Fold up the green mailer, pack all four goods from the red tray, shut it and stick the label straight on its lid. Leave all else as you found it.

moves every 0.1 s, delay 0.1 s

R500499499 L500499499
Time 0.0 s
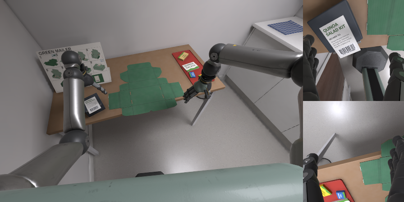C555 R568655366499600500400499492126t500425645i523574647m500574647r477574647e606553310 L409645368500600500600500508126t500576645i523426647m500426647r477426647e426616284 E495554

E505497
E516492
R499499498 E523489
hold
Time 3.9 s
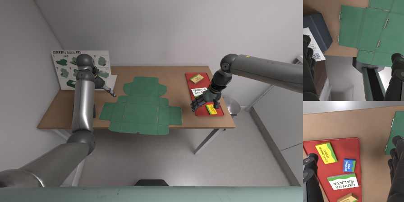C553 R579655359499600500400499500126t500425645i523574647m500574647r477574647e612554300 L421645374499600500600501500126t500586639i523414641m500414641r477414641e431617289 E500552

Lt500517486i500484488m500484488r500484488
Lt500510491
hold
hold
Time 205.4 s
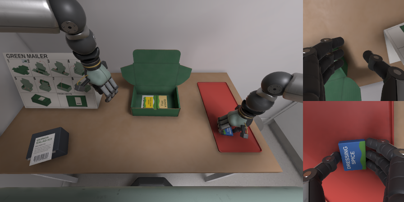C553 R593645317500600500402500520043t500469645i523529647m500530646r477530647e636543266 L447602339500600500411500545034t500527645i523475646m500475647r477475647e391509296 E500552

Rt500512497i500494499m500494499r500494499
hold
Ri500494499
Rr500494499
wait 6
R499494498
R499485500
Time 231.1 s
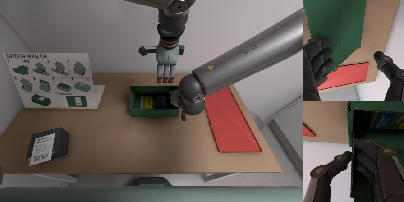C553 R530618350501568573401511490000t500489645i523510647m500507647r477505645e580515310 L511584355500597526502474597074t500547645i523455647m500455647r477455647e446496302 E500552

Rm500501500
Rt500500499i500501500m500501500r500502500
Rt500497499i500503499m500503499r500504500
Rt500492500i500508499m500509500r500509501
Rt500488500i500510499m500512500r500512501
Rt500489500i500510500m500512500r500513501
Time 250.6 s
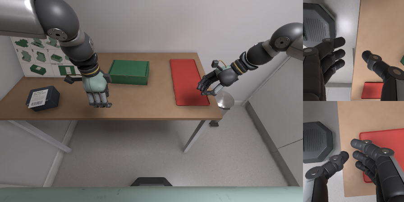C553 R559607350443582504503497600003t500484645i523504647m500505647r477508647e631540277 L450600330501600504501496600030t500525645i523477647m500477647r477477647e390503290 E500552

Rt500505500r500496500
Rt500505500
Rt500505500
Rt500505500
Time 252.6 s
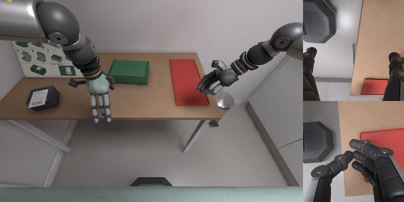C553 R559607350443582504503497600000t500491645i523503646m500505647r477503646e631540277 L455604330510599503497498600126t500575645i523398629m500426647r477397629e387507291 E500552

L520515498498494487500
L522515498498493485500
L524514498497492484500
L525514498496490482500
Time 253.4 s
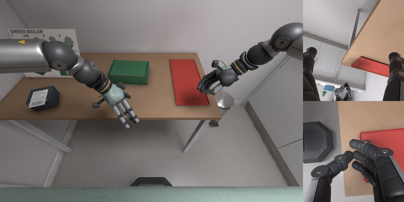C553 R559607350443582504503497600000t500491645i523503646m500505647r477503646e631540277 L477615330555583503468518593126t500576645i523398629m500426647r477397629e374531291 E500552

L515504507493479477500e479541484
L509502510493477477500e479540480
L502501513491475477500e480536477
L494501515491473478500e482532474
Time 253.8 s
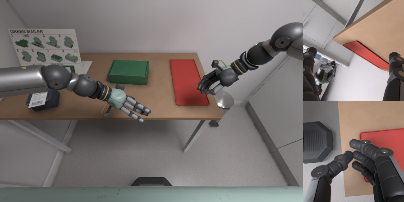C553 R559607350443582504503497600000t500491645i523503646m500505647r477503646e631540277 L482616335576562517449543574126t500576645i523398629m500426647r477397629e366547283 E500552

L485502517490472479500e483528471
L476503518490471479500e483525467
L467504518490470480500e485523465
L458507516490469481500
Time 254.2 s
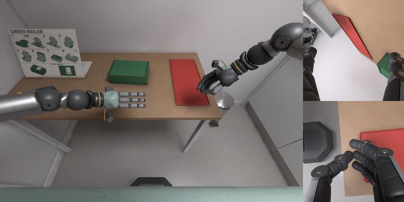C553 R559607350443582504503497600000t500491645i523503646m500505647r477503646e631540277 L472617344579543544440569540126t500576645i523398629m500426647r477397629e358558269 E500552

L450508513491469482500
L443509510491469483500
L438510506492469485500
L433510501493469486500
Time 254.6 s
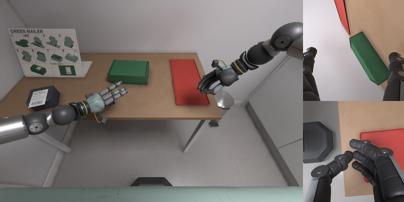C553 R559607350443582504503497600000t500491645i523503646m500505647r477503646e631540278 L447621350561534572450586502126t500576645i523398629m500426647r477398629e354560254 E500552

L429509496495470487500
L428507491496471488500
L428505486496472490500
L430502482498473491500e497484475
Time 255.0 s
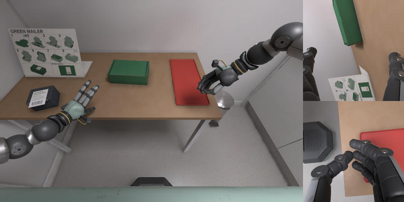C553 R559607350443582504503497600000t500491645i523503646m500505647r477503646e631540278 L416624347531532590470593477126t500576645i523398629m500426647r477398629e351555239 E500552

Re499498501 L433498480499475492500e499481481
Re499499501 L438496479500478493500e500479486
L441494477501479494500e501480488
L448491477502481496500e501482490
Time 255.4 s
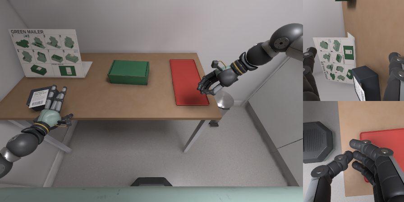C553 R559607350443582504503497600000t500491645i523503646m500505647r477503646e631540278 L387623339503530595490595470126t500576645i523398629m500426647r477398629e351546232 E500552

L452488477502483496500e502480492
L458488479502485497500e502481495
L463488480503487498500e502484497
L470488483503489498500e502487498
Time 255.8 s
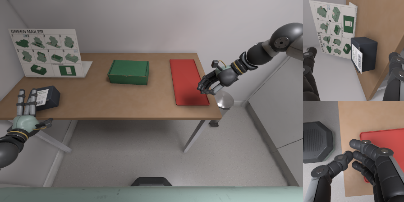C553 R559607350443582504503497600000t500491645i523503646m500505647r477503646e631540278 L368618330483528595501596472126t500576645i523398629m500426647r477398629e352537229 E500552

L474488485503490498500e502489500
Rm500497499 L479489487502492499500e502490500
L484491490502494500500e501492500
L489492492502495500500e500493500
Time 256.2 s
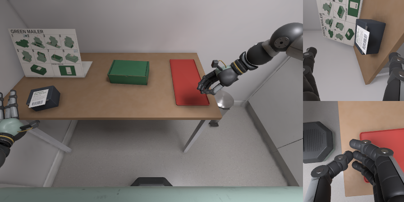C553 R559607350443582504503497600000t500491645i523503646m500506647r477503646e631540278 L358613325472525593507597476126t500576645i523398629m500426647r477398629e353533228 E500552

L493495495
hold
hold
hold
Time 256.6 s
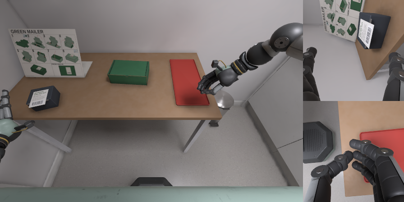C553 R559607350443582504503497600000t500491645i523503646m500506647r477503646e631540278 L356612323470524592507597477126t500576645i523398629m500426647r477398629e353532228 E500552

hold
hold
L502499498
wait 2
L501500500
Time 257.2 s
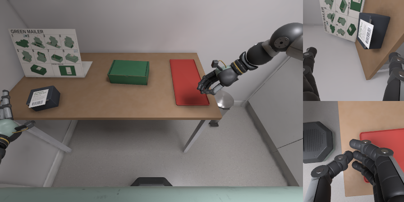C553 R559607350443582504503497600000t500491645i523503646m500506647r477503646e631540278 L356612323470524592507597477126t500576645i523398629m500426647r477398629e353532228 E500552

L500501501t500496500m500504500
L499503502t500496501i500501501m500507502r500501501
L499504503t500500499i500499500m500500499r500500499
L499504503t500498499m500501499r500500499
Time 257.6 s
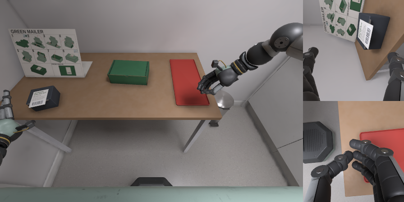C553 R559607350443582504503497600000t500491645i523503646m500506647r477503646e631540278 L356613324470524592507597477124t500572646i523398629m500431648r477398630e353533229 E500552

L499504503501500500500t500497499m500502499r500499499
L499504503t500495500m500505500
L499504502t500493500m500507500
L499503502t500491500
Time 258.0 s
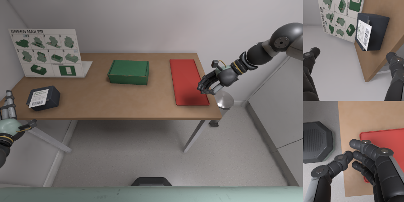C553 R559607350443582504503497600000t500491645i523503646m500506647r477503646e631540278 L355616326470523593507597478117t500569645i523397629m500434647r477397628e352536230 E500552

L499504503t500490500m500507500
L499504503t500492500
L499504503501500500500t500494500m500507500
L499503503t500494500
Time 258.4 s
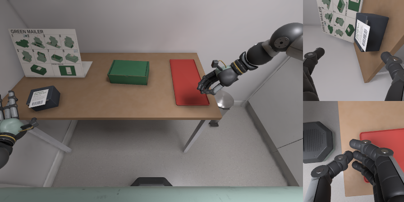C553 R559607350443582504503497600000t500491645i523503646m500506647r477503646e631540278 L355618327470523593507597478099t500558645i523397629m500441647r477397629e352539231 E500552

L499504503t500494500m500507500
L499504503t500493500
L499504503t500493500m500507500
L498503503t500493500
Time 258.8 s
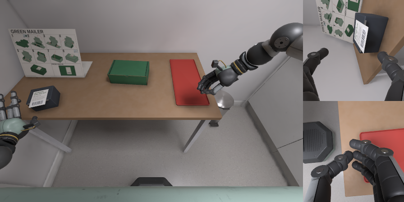C553 R559607350443582504503497600000t500491645i523503646m500506647r477503646e631540278 L354620329470523593507597478086t500552646i523397629m500448647r477397629e352541232 E500552

L499503502t500493500m500507500
L499504502501500500500t500494500
L499504503t500494500m500507500
L499504503t500494500m500509500
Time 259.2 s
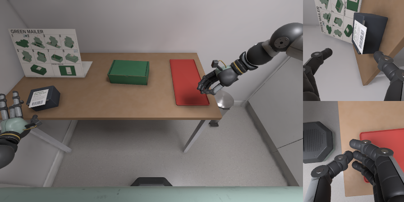C553 R559607350443582504503497600000t500491645i523503646m500506647r477503646e631540278 L353622331470522593507598479072t500545646i523397629m500456647r477397629e351544233 E500552

L499503503t500494500m500511500
L499504503t500493500m500505500
L499504503501501501500t500491500m500505500
L499504502t500489500m500505500
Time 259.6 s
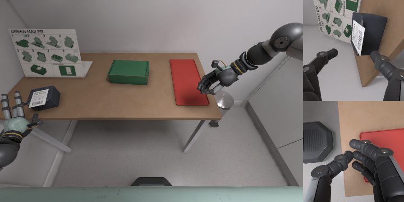C553 R559607350443582504503497600000t500491645i523503646m500506647r477503646e631540278 L353624333470522593507598480056t500538646i523397629m500465647r477397629e351546234 E500552

L499505502t500493499
L498505504t500494499m500506499
L498509507t500495500m500506500
L498512509t500499500m500503500
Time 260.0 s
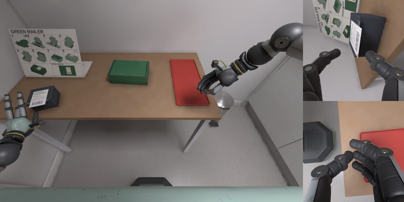C553 R559607350443582504503497600000t500491645i523503646m500506647r477503646e631540278 L352626335471521593506598480041t500530645i523397629m500471647r477397629e351549235 E500552

L498508507t500493498i500503502m500510498r500502502
L499502502t500499500i500501500m500501500r500500501
Lt500495499i500501501m500506499r500501501
Lt500501501i500498499m500498501r500500499
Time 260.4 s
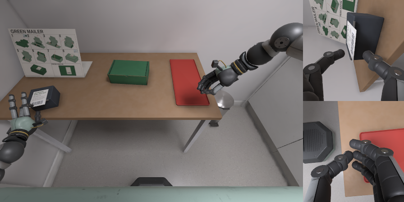C553 R559607350443582504503497600000t500491645i523503646m500506647r477503646e631540278 L351630337471521593506598480032t500526644i523399630m500477646r477397629e351552236 E500552

L500499500
L498500506r500497497
L496502512t500501500r500498498
L495502514
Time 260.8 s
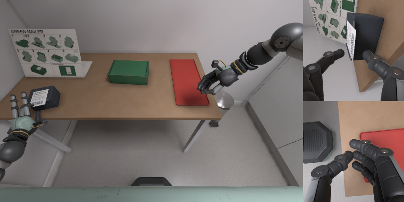C553 R559607350443582504503497600000t500491645i523503646m500506647r477503646e631540278 L351630339471521593506598480033t500526645i523397629m500476647r477401632e351553237 E500552

L496501513
L496500512
L497500509r500498498
L499499504
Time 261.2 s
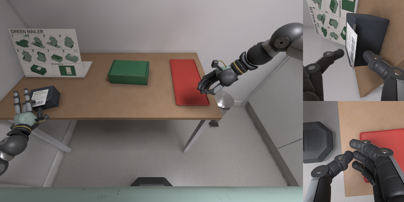C553 R559607350443582504503497600000t500491645i523503646m500506647r477503646e631540278 L349631345471521593506598480034t500527645i523397629m500475647r477402633e351555238 E500552

L500498501r500495496
hold
Lt500498500m500502500
Lt500495500m500505500
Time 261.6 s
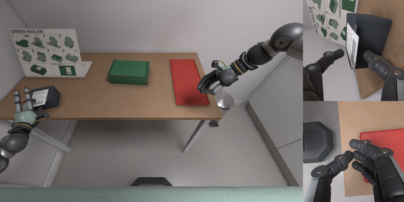C553 R559607350443582504503497600000t500491645i523503646m500506647r477503646e631540278 L348631346471521593506598480034t500527645i523397629m500475647r477400631e351555238 E500552

Lt500495500m500505500
Lt500495500m500505500
Lt500495500m500505500
Lt500495500m500505500
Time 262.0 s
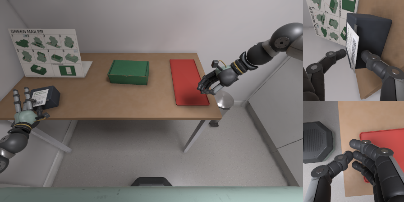C553 R559607350443582504503497600000t500491645i523503646m500506647r477503646e631540278 L348631346471521593506598480023t500522645i523397629m500481647r477399630e351555238 E500552

Lt500495500m500505500
Lt500495500m500505500
Lt500495500m500505500
Lt500495500m500505500
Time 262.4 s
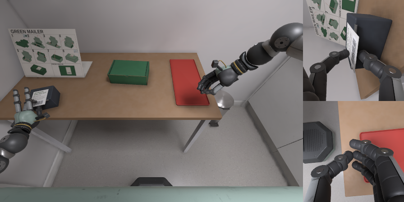C553 R559607350443582504503497600000t500491645i523503646m500506647r477503646e631540278 L348631346471521593506598480012t500516645i523397629m500487647r477399630e351555238 E500552

Lt500495500m500505500
Lt500495500m500505500
Lt500495500m500506500
Lt500495500
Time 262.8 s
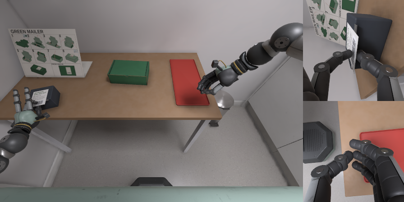C553 R559607350443582504503497600000t500491645i523503646m500506647r477503646e631540278 L348631346471521593506598480001t500511645i523397629m500492647r477399630e351555238 E500552

Lt500497498m500506497
Lt500489494i500503502m500518490r500502501
Lt500482490i500506505m500528482r500505504
Lt500481489i500508507m500529481r500507506
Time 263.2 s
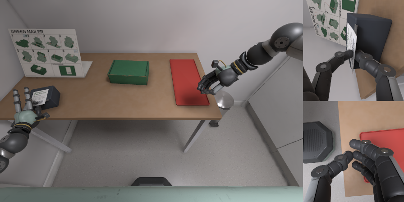C553 R559607350443582504503497600000t500491645i523503646m500506647r477503646e631540278 L348631346471521593506598480000t500509644i523400632m500494647r477401632e351555238 E500552

Lt500481490i500506505m500529482r500506504
Li500505503r500504503
Li500504503r500503502
Lm500529482r500505503
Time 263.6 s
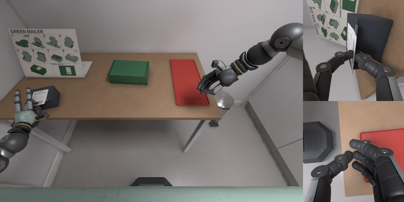C553 R559607350443582504503497600000t500491645i523503646m500506647r477503646e631540278 L348631346471521593506598480000t500507644i523410639m500495646r477409638e351555238 E500552

Lr500503502
Li500500499r500503502
Li500501500r500503502
Li500501500r500502501
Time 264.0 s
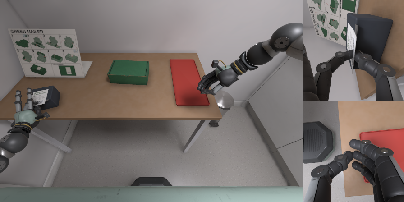C553 R559607350443582504503497600000t500491645i523503646m500506647r477503646e631540278 L348631346471521593506598480000t500507644i523412640m500495646r477413641e351555238 E500552

Li500505503
Li500507504
Lr500502501
hold
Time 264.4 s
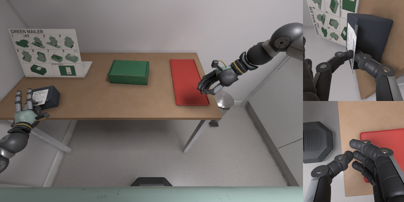C553 R559607350443582504503497600000t500491645i523503646m500506647r477503646e631540278 L348631346471521593506598480000t500507644i523417643m500495646r477414642e351555238 E500552

hold
L501496499i500502501r500502501
L501492499
L501489499
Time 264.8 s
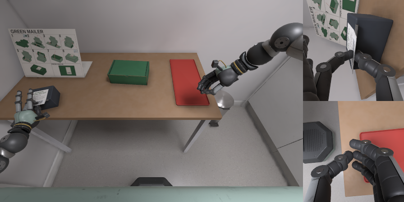C553 R559607350443582504503497600000t500491645i523503646m500506647r477503646e631540278 L348630346471521593506598480000t500507644i523419644m500495646r477417643e351554238 E500552

L501488500
L500486501r500502501
L499485502
L499484503
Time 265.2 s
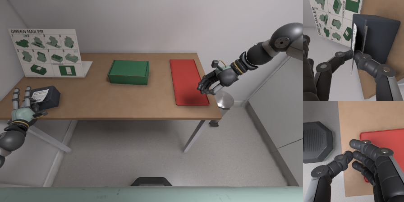C553 R559607350443582504503497600000t500491645i523503646m500506647r477503646e631540278 L348625347471521593506598480000t500507644i523420645m500495646r477418644e351550237 E500552

L499483503
L499483503
L499482502
L500479500
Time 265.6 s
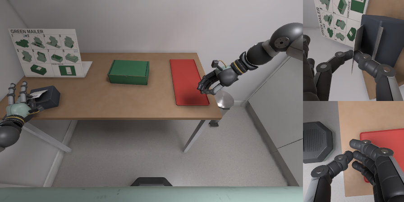C553 R559607350443582504503497600000t500491645i523503646m500506647r477503646e631540278 L347618348471521593506598480000t500507644i523420645m500495646r477419644e351545234 E500552

L501475497
L502471495
L502472495
L501482496
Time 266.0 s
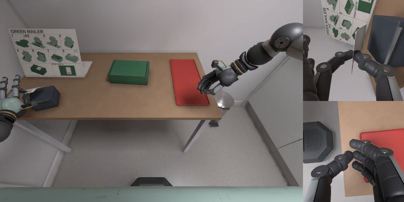C553 R559607350443582504503497600000t500491645i523503646m500506647r477503646e631540278 L348607347471521593506598480000t500507644i523420645m500495646r477419644e352536230 E500552

hold
hold
hold
L501499499
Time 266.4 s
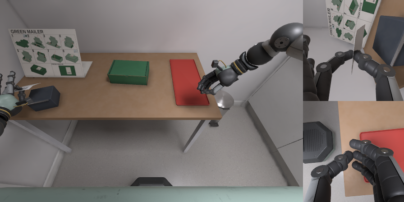C553 R559607350443582504503497600000t500491645i523503646m500506647r477503646e631540278 L348605347471521593506598480000t500507644i523420645m500495646r477419644e353535229 E500552

L505499499
L522499502500502500500
L541500506500504500500
L550500508500504500500
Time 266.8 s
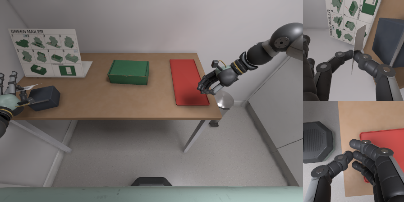C553 R559607350443582504503497600000t500491645i523503646m500506647r477503646e631540278 L354605348473521594506598480000t500507644i523420645m500495646r477419644e352537230 E500552

L552500508500504500500
L552500507501505500500
L551499507501505500500
L551500508500505500500
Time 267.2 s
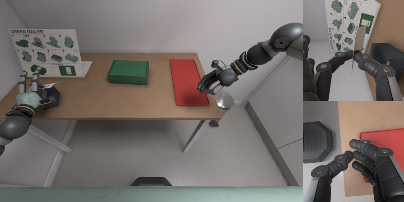C553 R559607350443582504503497600000t500491645i523503646m500506647r477503646e631540278 L376605351479521595505598480000t500507644i523420645m500495646r477419644e351547236 E500552

L551501510500505500500
L550502511500505500500
L551501512500505500500
L549501511500505500500
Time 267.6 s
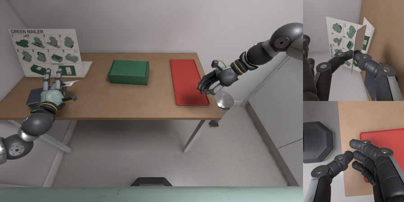C553 R559607350443582504503497600000t500491645i523503646m500506647r477503646e631540278 L398606356486521597503598479000t500507644i523420645m500495646r477419644e353563245 E500552

L550502511501505500500e514542530
L551501510501505500500
L551501508500505500500
L551501504500505500500
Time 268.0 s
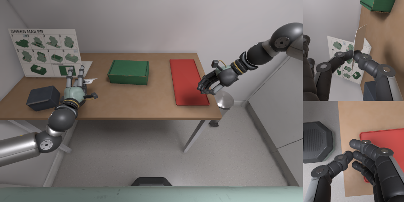C553 R559607350443582504503497600000t500491645i523503646m500506647r477503646e631540278 L420607361493521598502598479000t500507644i523420645m500495646r477419644e359580257 E500552

L552500502500505500500
L552499500500505500500e534540529
L547499499500504500500e535535526
L529499499
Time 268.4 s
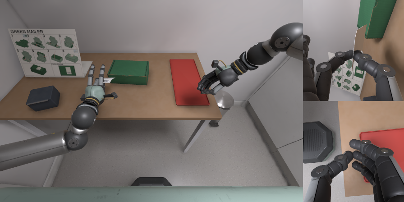C553 R559607350443582504503497600000t500491645i523503646m500506647r477503646e631539278 L443607362500521598500598479000t500507644i523420645m500495646r477419644e373597269 E500552

hold
hold
hold
hold
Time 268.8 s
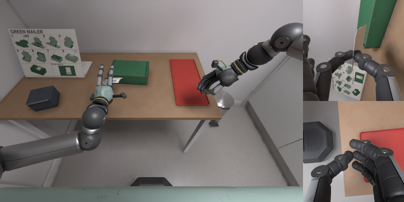C553 R559607350443582504503497600000t500491645i523503646m500506647r477503646e631540277 L447607362501521598500598479000t500507644i523420645m500495646r477419644e376600270 E500552

hold
B501502500
B505509498
L499500499 B512520497
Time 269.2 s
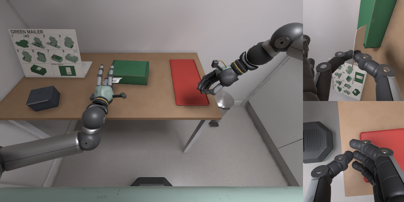C552 R558607350442582504503497600000t500491645i523503646m500506647r477503646e629540278 L447607362501521598500598479000t500507644i523420645m500495646r477419644e374600270 E500552

B518530495
B524539494
B527545493
B531551492
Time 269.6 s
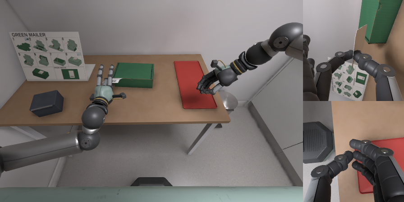C553 R558607350443582504503497600000t500491645i523503646m500506647r477503646e630540278 L447607362500521598500598479000t500507644i523420645m500495646r477419644e375599270 E500552

B533554491
B535556490
B534556491
B532553492
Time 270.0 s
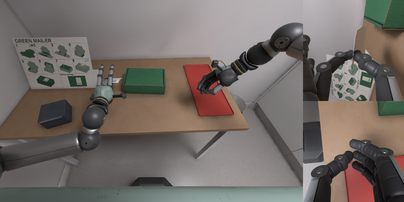C553 R559607350443582504503497600000t500491645i523503646m500506647r477503646e631540277 L447607362501521598500598479000t500507644i523420645m500495646r477419644e376600270 E500552

B529549492
B525541493
B521535494
B515525496
